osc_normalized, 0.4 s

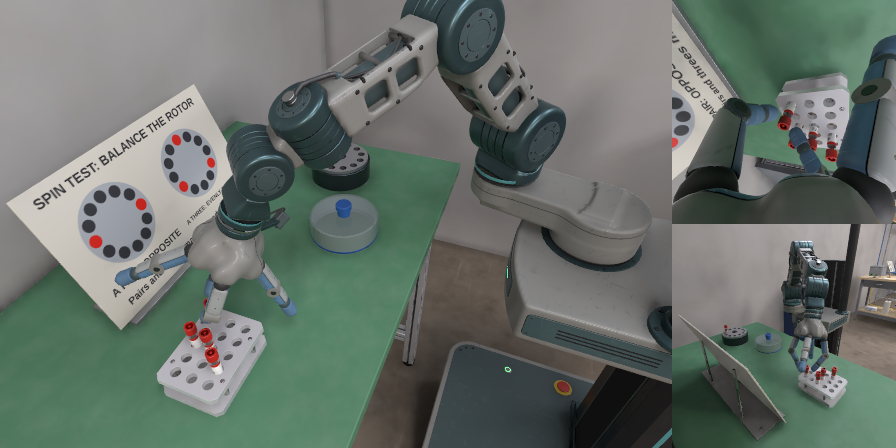R 585 374 90, 37 21 -91, -49 87 0, 28, tips 0 -23 157, 124 0 138, 0 23 157, -124 0 138. Camera 218 687 610, 33 -68 -65, -91 -40 -4

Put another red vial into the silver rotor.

[-0.002, 0.001, -0.015, 0.000, 0.000, 0.000, 0.77, 0.000, 0.028, 0.000, 0.000, 0.000, 0.000, 0.000, -0.035, 0.000, 0.000, 0.000, 0.000]
